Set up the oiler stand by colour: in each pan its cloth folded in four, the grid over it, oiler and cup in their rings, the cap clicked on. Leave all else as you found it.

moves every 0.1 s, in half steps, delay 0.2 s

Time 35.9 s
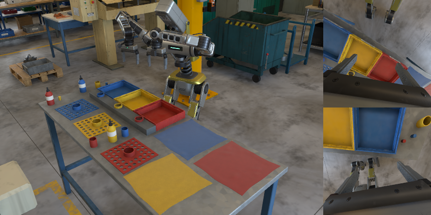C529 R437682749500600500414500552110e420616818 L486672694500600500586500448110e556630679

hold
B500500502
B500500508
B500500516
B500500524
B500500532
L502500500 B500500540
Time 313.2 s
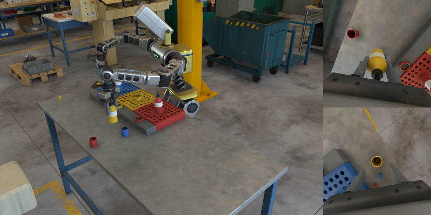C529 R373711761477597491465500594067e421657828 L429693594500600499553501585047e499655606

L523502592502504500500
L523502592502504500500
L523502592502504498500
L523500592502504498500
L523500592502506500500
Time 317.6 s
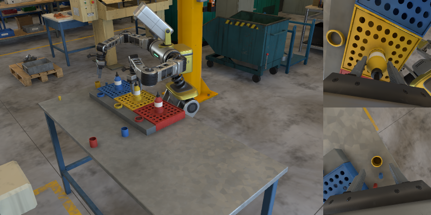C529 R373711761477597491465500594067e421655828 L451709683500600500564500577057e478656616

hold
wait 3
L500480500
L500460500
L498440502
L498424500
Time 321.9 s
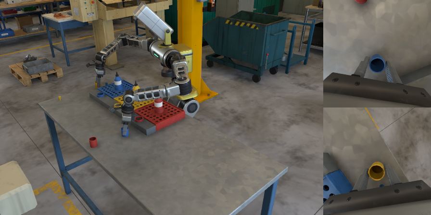C529 R368727759477597491465500594046e418660825 L441728593480598498491500600046e523665603

hold
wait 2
R500500500500500502494 L500500500500500500494
hold
hold
L500480500
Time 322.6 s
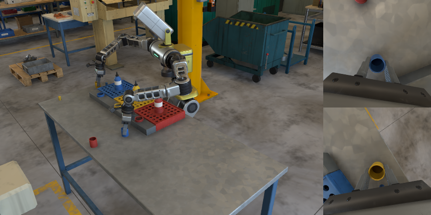C529 R368727759477597491465500594039e418660825 L441728593480598498491500600039e523665603

L500458500
L500436502
L497424505
L484426525
L470438551500504500500
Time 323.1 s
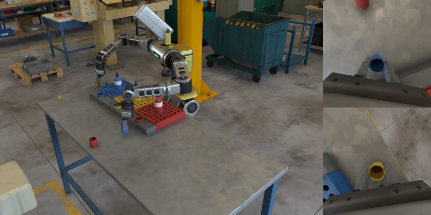C529 R368727759477597491465500594039e418660825 L441717593480598498491500600039e524662603

L459464571
L452486580500504500500
L451498587500506500500
Re500502500 L449500587500506500500e440492507
L449500587500504500500
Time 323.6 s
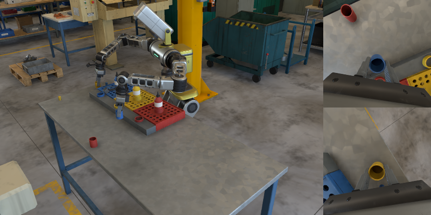C529 R368727759477597491465500594039e418660825 L431706609480598499494500600039e512661603

L449498587500504502500
L451500587502506502500
L451498587
L449498587500504500500
L449498587500506500500e425492536
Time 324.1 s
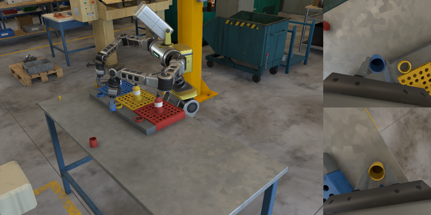C529 R368727759477597491465500594039e418661825 L417706633479598500499500600039e493660608

L451500587e429488539
L453498588500504502500e428496546
L455498590500506502500e433496549
L460502591500506500500e434496555
L464502593500504500500
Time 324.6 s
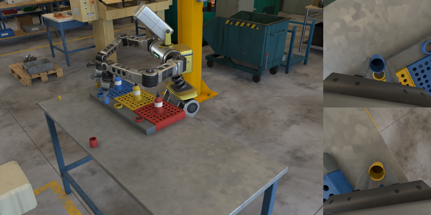C529 R368727759477597491465500594039e418661825 L404705658479598501503500600039e473658619

L464500595500504502500
L466502594500504502500
L466502592500504500500
L468502590
L471504584
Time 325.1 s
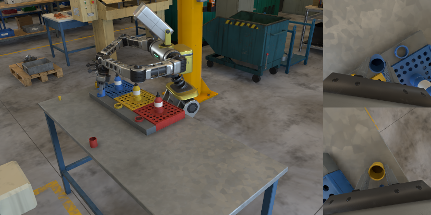C529 R368727759477597491465500594039e418661825 L394706684480598501508500600039e457658637

L476516567
L481528549
L490530528
L498528511
L498516500
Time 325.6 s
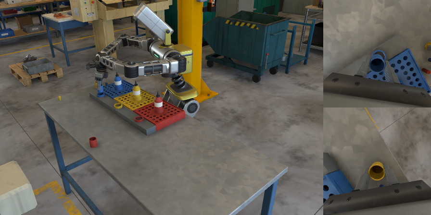C529 R368727759477597491465500594039e418661825 L387710702480598501508500600039e450660652

L500506500
hold
hold
L500502498
L500504498
